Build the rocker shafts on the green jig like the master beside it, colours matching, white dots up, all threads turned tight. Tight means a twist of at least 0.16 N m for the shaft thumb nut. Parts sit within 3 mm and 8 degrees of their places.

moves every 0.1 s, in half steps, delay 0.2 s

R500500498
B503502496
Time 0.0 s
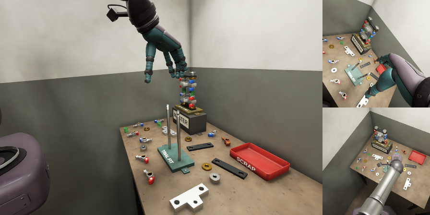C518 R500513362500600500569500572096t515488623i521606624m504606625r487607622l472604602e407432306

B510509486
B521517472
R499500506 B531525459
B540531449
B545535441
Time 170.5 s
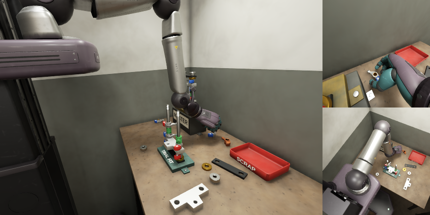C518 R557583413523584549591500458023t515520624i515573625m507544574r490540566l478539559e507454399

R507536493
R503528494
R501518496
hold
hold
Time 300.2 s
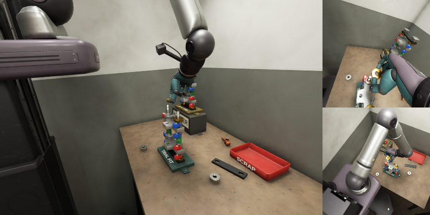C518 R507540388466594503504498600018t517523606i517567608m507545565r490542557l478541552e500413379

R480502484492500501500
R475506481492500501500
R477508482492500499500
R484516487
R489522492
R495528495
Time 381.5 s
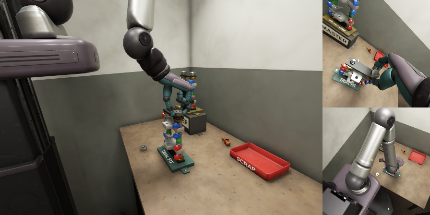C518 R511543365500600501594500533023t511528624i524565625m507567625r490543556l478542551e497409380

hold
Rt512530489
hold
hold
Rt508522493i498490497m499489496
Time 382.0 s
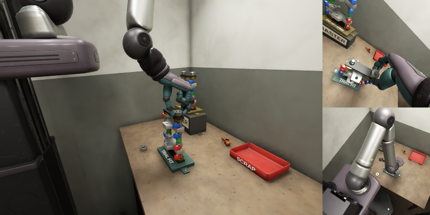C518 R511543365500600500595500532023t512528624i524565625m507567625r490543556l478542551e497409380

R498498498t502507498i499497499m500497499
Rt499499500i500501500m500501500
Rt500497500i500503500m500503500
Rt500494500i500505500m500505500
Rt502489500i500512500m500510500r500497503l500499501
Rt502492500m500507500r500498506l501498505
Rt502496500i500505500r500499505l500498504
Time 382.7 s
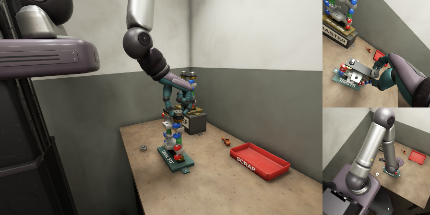C518 R511542365500600500595500532030t512524624i524568625m507570625r490543556l478542551e497409380

Rt502500500r500500503l501498506
Rr500500502
Rr500500502l501500504
Rr500500502l500500502
R498494500r500500502
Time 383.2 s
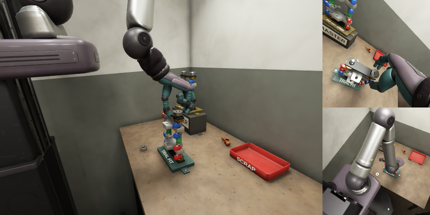C518 R511542365500600500595500532045t515517624i524577625m507577625r490540562l478539557e497408380

R498480502500498500500r500500502
R495462505500492500500r500500502
R488448522500474500500
R478444541500456500500
R472454552500440498500
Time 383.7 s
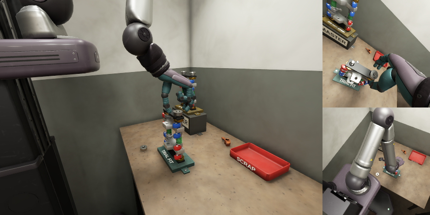C518 R511538366499600500593500536045t515517624i524577625m507577625r490540566l478539559e493403379

R468468553500430500500
R466484551500426500500e484484497
R467496547502424500500e498498502
R466504545502422500500
R464510542502422500500
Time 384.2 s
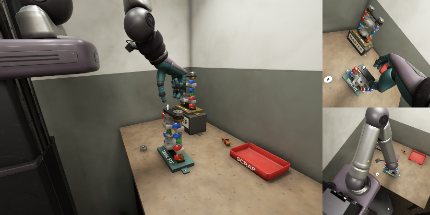C518 R506532376500600500571500570045t515517624i524577625m507577625r490540566l478539559e486396377

R462514540500422500500
R461522538500424500500
R457534535500424500500
R454546532502424500500
R446566527502424500500
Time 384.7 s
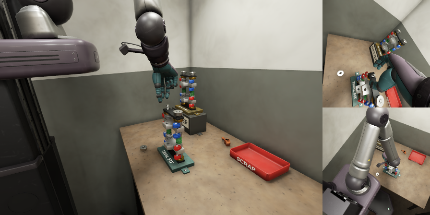C518 R498535385500600500520500598045t515517624i524577625m507577625r490540566l478539559e489400381

R442586520502426500500
R435606511500434500500
R434622504500442500500
R435634499500452500500
R438636495502460500500e556652530
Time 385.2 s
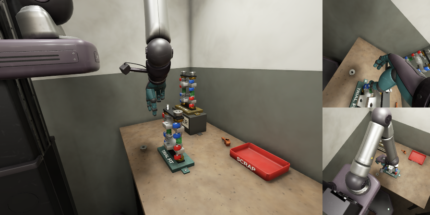C518 R487553389500600500472500596045t515517624i524577625m507577625r490540566l478539559e500417388

R448628495502468500500e545640522
R458612495500476500500
R472586495
R485562495500492498500
R492534497
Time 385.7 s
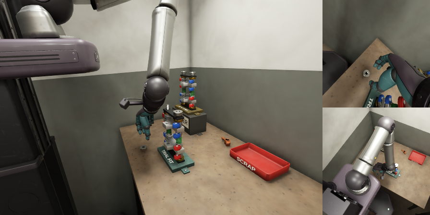C518 R478576388500600500452500588045t515517624i524577625m507577625r490540566l478539559e508440391

hold
R498504500500500500500
hold
hold
R498500498
hold
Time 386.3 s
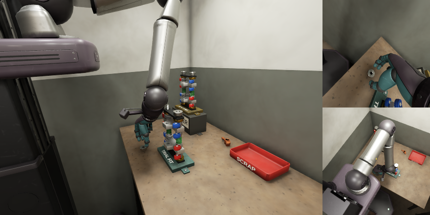C518 R477582388500600500450500587045t515517624i524577625m507577625r490540566l478539559e510448392

hold
R498500500
R495510503
R492520509
R492534511
R492540509
R495538505
R496530501
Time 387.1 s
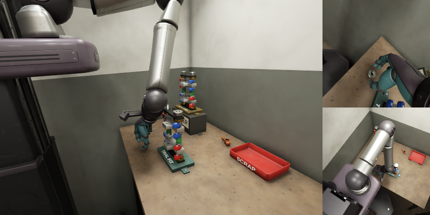C518 R476585389500600500450500587045t515517624i524577625m507577625r490540566l478539559e510451392

R498518500
hold
hold
hold
hold
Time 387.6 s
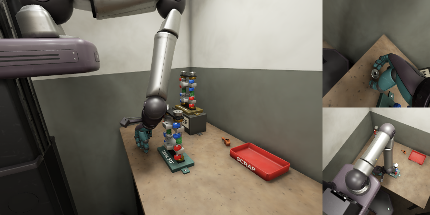C518 R475590390500600500450500587045t515517624i524577625m507577625r490540566l478539559e511457392

Rt500511500i500489500m500488500
hold
Rt500511500i500489500m500489500
Rt501500500i499501500m500500499
Rt501504499i499501500m500499498r500500498l501501498
Ri499501499r500500497
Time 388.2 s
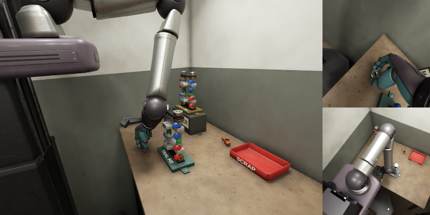C518 R475590390500600500450500587027t515526624i524567625m507568626r490540566l478539559e511457392

R498492498t500503499l501501497
R498476498t499505499i500497499m500496499r500500497
R502450500500498500500t499506499i500496500m499495499r500500497l500500498
R508424503500496500500l500500498
R515396509500492500500t500507499r500500497l500500498
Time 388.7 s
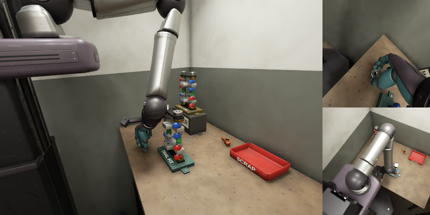C518 R475589390500600500450500587027t516526624i523568625m507568625r490540563l479540556e511456392

R522374512500490500500t501508498l500501498
R528360515500486500500t501509498i499497499m500495499r500501497l500501498
R534354516500484500500t501510498i499496499l500501498
R541354511500478500500i499495499m500493499r500501498l500501498
R550358505500472500500t500510498m500493498r500501498
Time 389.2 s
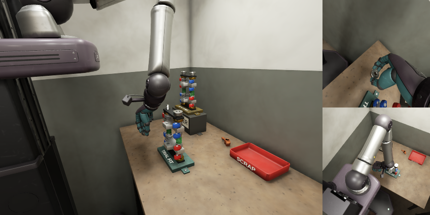C518 R479569392500600500445500584025t515527624i524567625m506568625r490540559l478541553e505434395

R560366493500464502500
R573378481500456502500
R581398470500452502500r500502499
R583424466498454500500
R571456468498464500500
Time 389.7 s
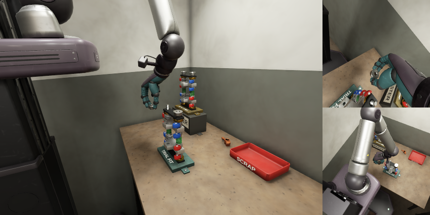C518 R489542393500600501430500571025t515527624i523566625m506567626r490542556l478542551e489408398

R549490476
R527510485
R512512490500496500500
hold
hold
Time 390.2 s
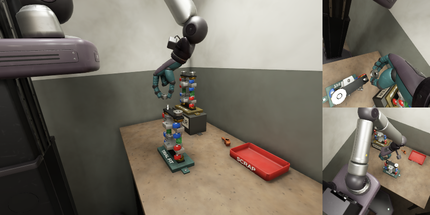C518 R502534388500600500416500554025t515527624i523566625m506567626r490543555l478542551e488407397

hold
hold
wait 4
R502502488
R504506476
R507512475
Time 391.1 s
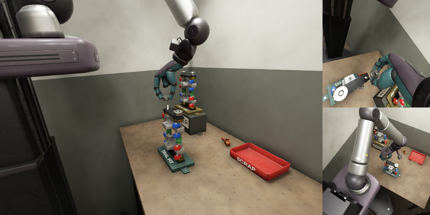C518 R503534387500600500415500553025t515527624i523566625m506567626r490543555l478542551e489408397

R504514480
R502516488
R499518494
R499518496
R498518498
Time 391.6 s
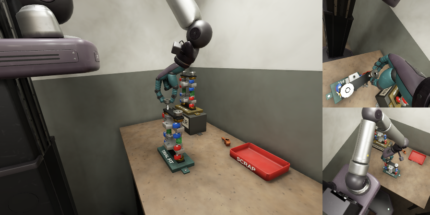C518 R504537384500600500415500553025t515527624i523566625m506567626r490543555l478542551e491410396

R498518498
R498516498
R498512498
Rt499511497m501495498
hold
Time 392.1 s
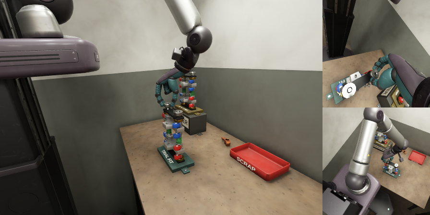C518 R504541384500600500415500553025t515527624i523566625m506567626r490543555l478542551e494413396

hold
R498500498500518500500t500516495i499493498m500492497
R498500498500542500500t501517495i499492498m500491497
R498500498500572500500
R500500498500598500500m499490497
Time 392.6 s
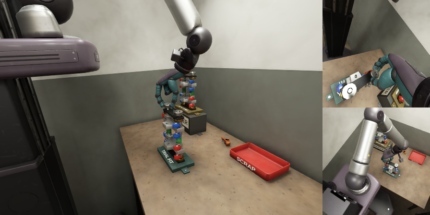C518 R504541384500600500418500557024t513527624i523566625m507567625r490543555l478542551e494413396

R500500498500614500500t503517495
R500500498500622500500
R500500498500624500500m500491497
R500500498500624500500e495476462
R500498498500624500500
